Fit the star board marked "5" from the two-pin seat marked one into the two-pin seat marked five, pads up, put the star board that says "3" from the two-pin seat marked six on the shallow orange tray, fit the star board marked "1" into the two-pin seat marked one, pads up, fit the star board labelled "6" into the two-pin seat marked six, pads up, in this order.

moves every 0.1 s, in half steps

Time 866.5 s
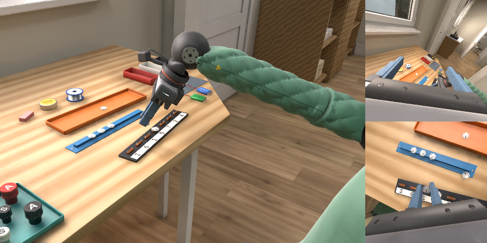C528 R476604449450587498499502600019e622594432 L434514416507522597599487496110e358574289

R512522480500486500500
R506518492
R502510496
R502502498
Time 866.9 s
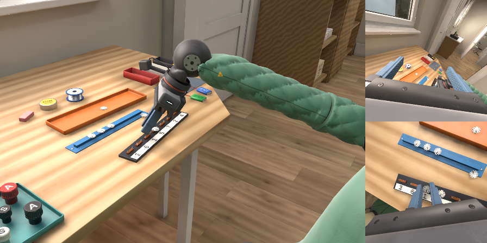C528 R477607447450587496495502600019e624596431 L434515416507522597599487496110e358574289

hold
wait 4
R502498498500500498500
R502498498500500494500
R502498498502500488500
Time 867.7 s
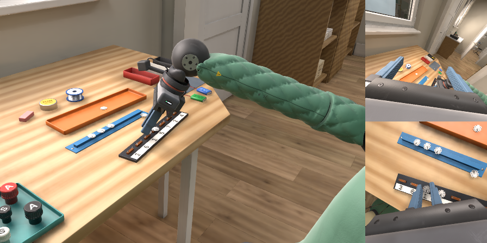C528 R477608447453588496496502600019e623596431 L434515416507522597599487496110e358574289

R502498498504500484500
R502496498504500484500
R502496500502500486500
R502498500502500490500
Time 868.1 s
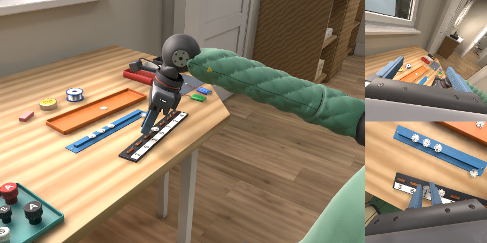C528 R477608447463593498496501600019e618591434 L434515416507522597599487496110e358574289

R502498498502500494500
hold
hold
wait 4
R502502500500498500500
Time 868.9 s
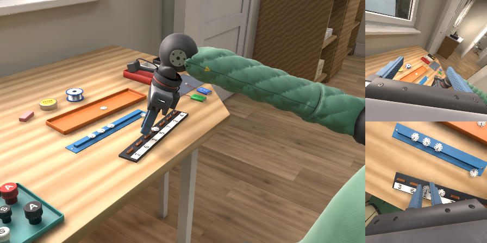C528 R477608447465594498496500600019e617590434 L434515416507522597599487496110e358574289

R502506500
R502508498
R502506498
R502504498
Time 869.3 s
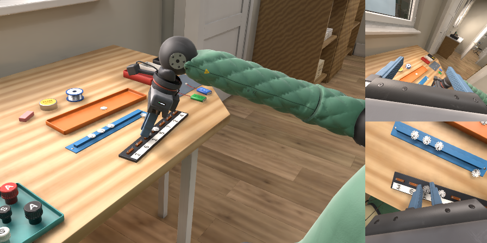C528 R477610447465594498495500600019e617591434 L434515416507522597599487496110e358574289

R502502500
R502502500
R502504498
hold
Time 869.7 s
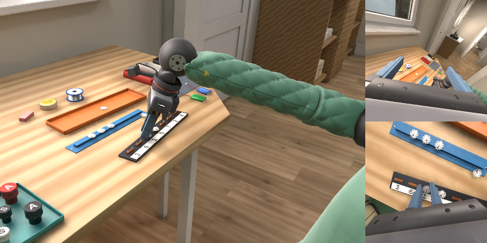C528 R477611447465594498495500600020e617592434 L434515416507522597599487496110e358574289

hold
hold
R502498498500500500510
R502498498500500500508
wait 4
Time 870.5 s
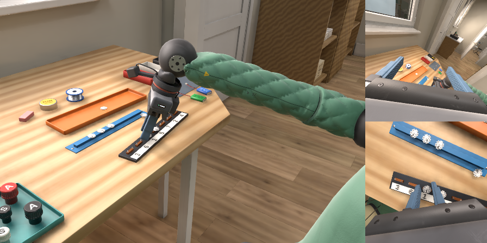C528 R477611447465594498495500600028e617592434 L434515416507522597599487496110e358574289

hold
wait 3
R502484500
R502472504500502500500
R498466524500510504500
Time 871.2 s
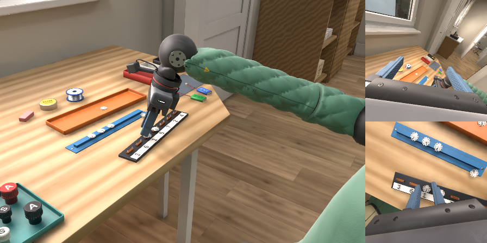C528 R477608448465594499496500600028e617590434 L434515416507522597599487496110e358574289

R495470548500518508500
R491480574502526510500
R490492590502532512500
R488496596504534514500
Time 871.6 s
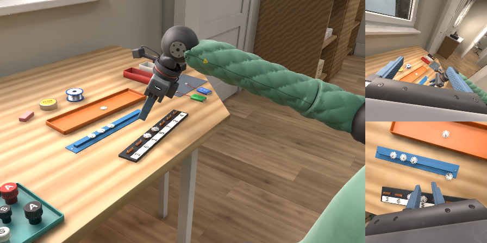C528 R475605464458591507516500599028e616589435 L434515416507522597599487496110e358574290

R490496588504532514500
R491498574502526512500
R493502558502522510500
R497508534502514506500
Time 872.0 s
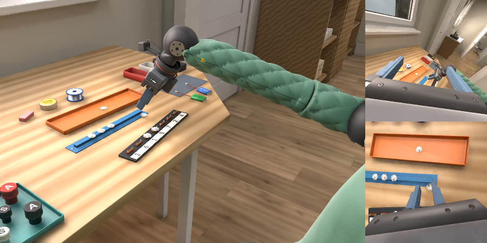C528 R472605479454587516534500594028e615590434 L434515416507522597599487496110e358574289

R500512514
R502508504502502502500
R502502500
hold
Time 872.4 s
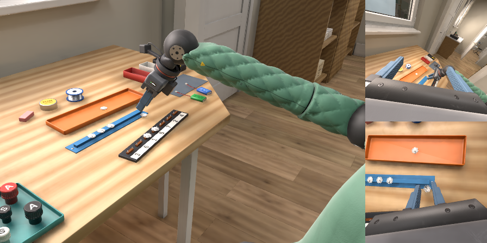C528 R472607480453587518535500594028e615592434 L434514416507522597599487496110e358574289

hold
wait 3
R502508498
R500520498500498500500
R500522500
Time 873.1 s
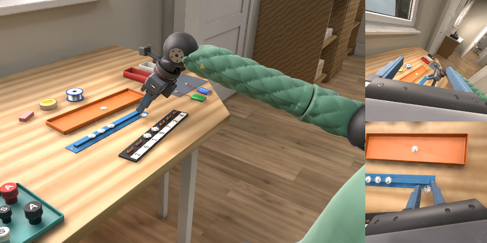C528 R472610480453587517535500594028e615593434 L434515416507522597599487496110e358574289

R502514500
R502508498
R502504498
hold
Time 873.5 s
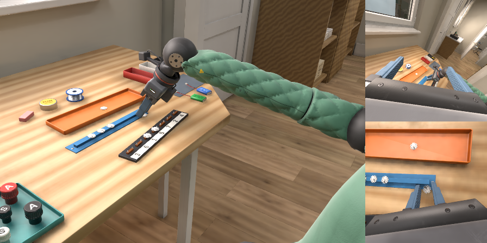C528 R472612480453587517534500594028e615594433 L434515416507522597599487496110e358574289

R504498500500500500489
hold
R502498498
hold
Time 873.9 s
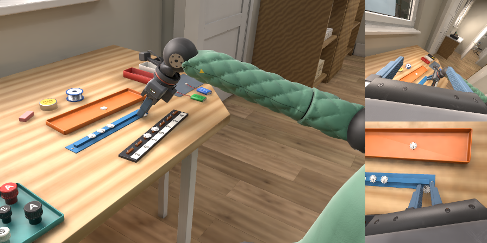C528 R472613480453587517534500594020e615594433 L434515416507522597599487496110e358574289

hold
hold
R504486498
R508474494500502500500
R512454480500506500500
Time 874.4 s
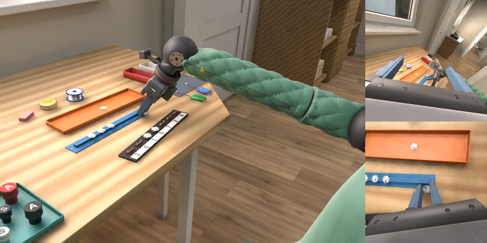C528 R473610480453587517535500594020e615593433 L434515416507522597599487496110e358574289

R515444464500512500500
R513450444500522500500
R507472428500532500500
R501490422500536500500e484520494
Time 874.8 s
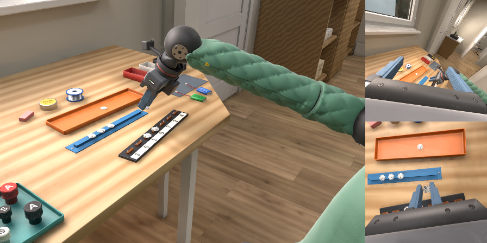C528 R475602469457587524549500587020e617591434 L434514415507522597599487496110e358574289

R498496420498536500500e476526492
R500498420498536500500
R501496422500536500500
R501498426500534500500
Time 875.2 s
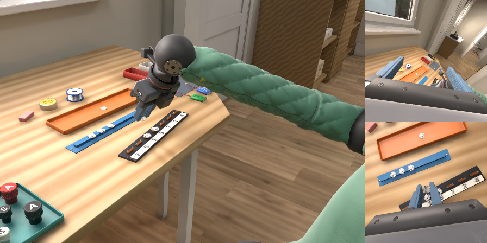C528 R474602452464587535570500571020e613595433 L434515416507522597599487496110e358574289

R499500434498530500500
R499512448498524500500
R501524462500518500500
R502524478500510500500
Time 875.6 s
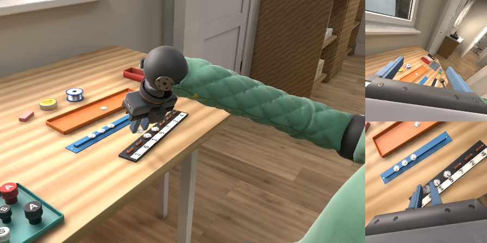C528 R474604441471587540582501557020e607599432 L434515416507522597599487496110e358574290

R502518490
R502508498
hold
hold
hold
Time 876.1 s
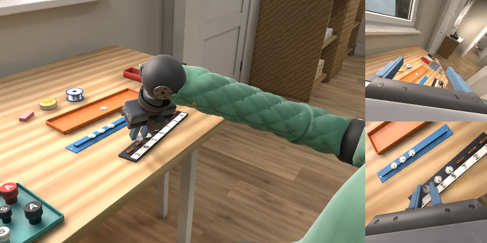C528 R474607440472587540583501556020e607601431 L434515416507522597599487496110e358574289

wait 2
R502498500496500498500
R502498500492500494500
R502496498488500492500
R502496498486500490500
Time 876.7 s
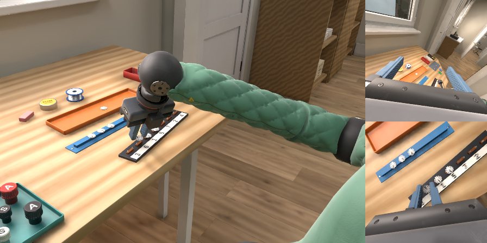C528 R474607440475590536583501556020e605600431 L434515416507522597599487496110e358574289

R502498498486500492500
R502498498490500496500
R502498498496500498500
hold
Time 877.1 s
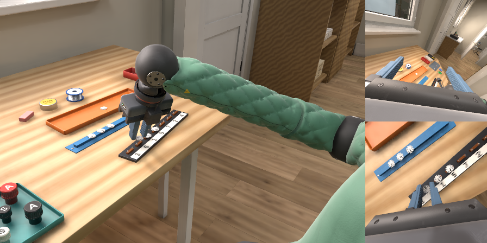C528 R474607440478593529583502556020e603600431 L434515416507522597599487496110e358574290

hold
hold
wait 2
R502502500
R502506500500502498500
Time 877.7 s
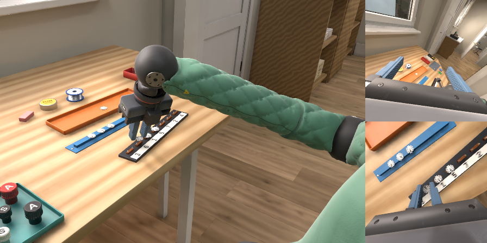C528 R473608440479593529583501555020e603600431 L434515416507522597599487496110e358574289

R504508500
R502506498500500500500
R502504498
R502504498
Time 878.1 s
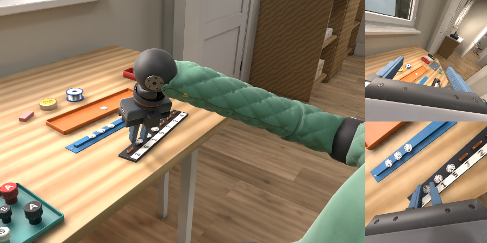C528 R473610440479593529583501555020e603600431 L434515416507522597599487496110e358574290

hold
R502502498
hold
hold
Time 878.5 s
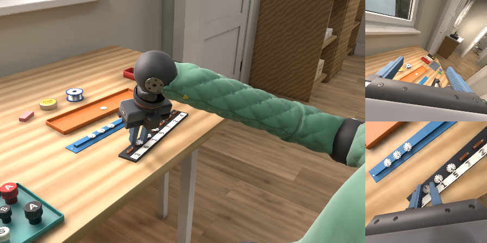C528 R474611440480593529583501555020e603601431 L434515416507522597599487496110e358574289

hold
R502498500500500500510
R502498500500500500508
hold
hold
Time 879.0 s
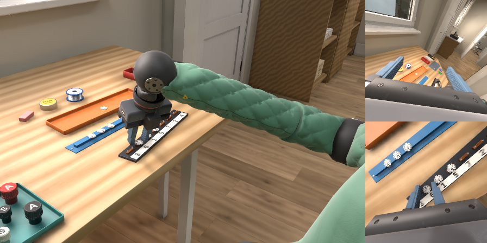C528 R473611440480593529583501555028e603601431 L434515416507522597599487496110e358574289

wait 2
R502486498
R504474498500500500506
R506456494e496472512
R512442488500500500525e508442524
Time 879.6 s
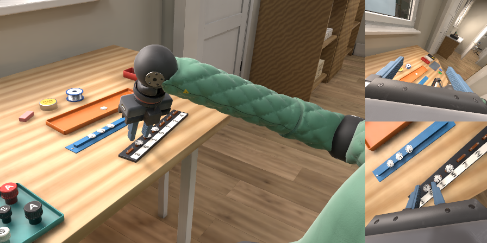C528 R474607440480593529583501555028e603598432 L434515416507522597599487496110e358574289

R524428476e521416532
R535426465500500500519e527414527
R539432461e532412523
R539438461500500500509e530424517
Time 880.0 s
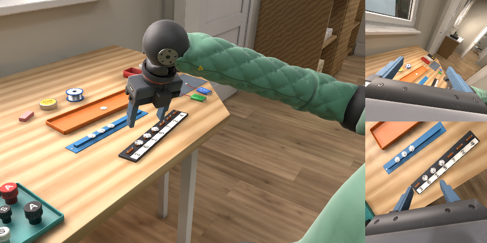C528 R480592433480593530583501555068e609579438 L434514416507522597599487496110e358573289

R533452467e520454510
R525462474498500500504e514466506
R518474484e508472504
R512480488
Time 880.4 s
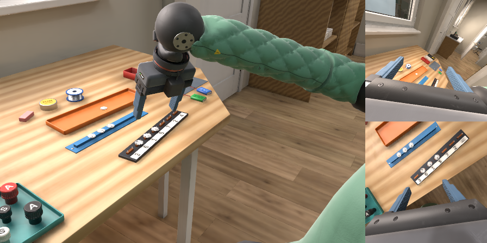C528 R485584428479593530584501555081e613569440 L434514416507522597599487496110e358573289

hold
R504494498
hold
hold
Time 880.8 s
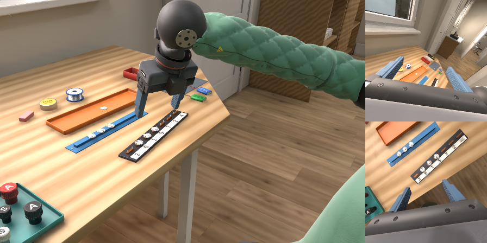C528 R486583427480593529583501555081e613569440 L434515416507522597599487496110e358574289

hold
hold
hold
hold
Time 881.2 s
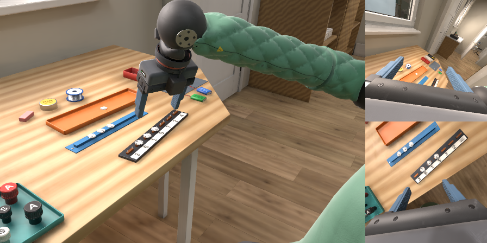C528 R486583427480593529583501555081e613569440 L434515416507522597599487496110e358574289

hold
hold
hold
hold
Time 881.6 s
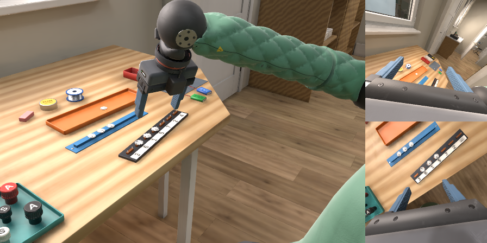C528 R486583427480593529583501555081e613569440 L434515416507522597599487496110e358574289

done
